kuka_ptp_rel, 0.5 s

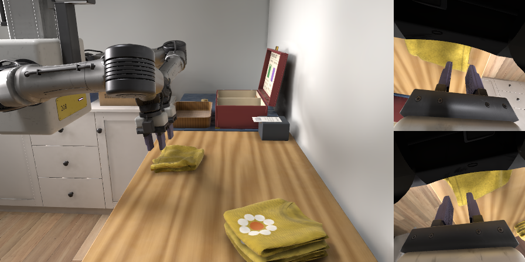R joints 100 22 -109 127 81 -74 23, 372 -43 78, 12 -1 -99, 99 -12 12, 30. L joints 98 27 -108 128 80 -74 5, 383 62 77, 12 -2 -99, -99 12 -13, 30. Torso joints 342. Base. Camera 575 -971 427, -7 95 -31, 100 7 -1

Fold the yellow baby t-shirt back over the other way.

R: PTP_REL {A1 -0.76, A2 -6.22, A3 -4.28, A4 5.14, A5 -14.92, A6 -5.57, A7 14.61}
R: GRIP(27.3)
L: PTP_REL {A1 -1.14, A2 -0.31, A3 -5.03, A4 9.11, A5 -19.07, A6 -2.79, A7 13.73}
L: GRIP(27.4)
SET_torso({t1 4.0})
